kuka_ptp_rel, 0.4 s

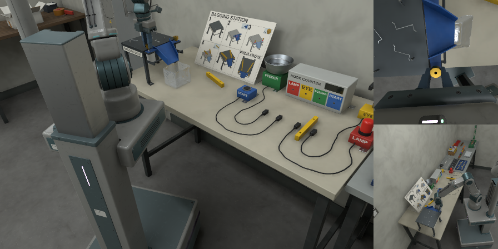R joints -37 18 -31 114 12 50 -154, 488 80 213, 2 0 -100, -44 -90 -1, 24. Torso joints 507. Base. Camera -704 -568 684, 76 31 -58, 33 -94 -7

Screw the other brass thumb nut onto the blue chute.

PTP_REL {A1 0.52, A2 0.93, A3 0.57, A4 0.58, A5 0.66, A6 -1.40, A7 -0.50}
GRIP(0.0)
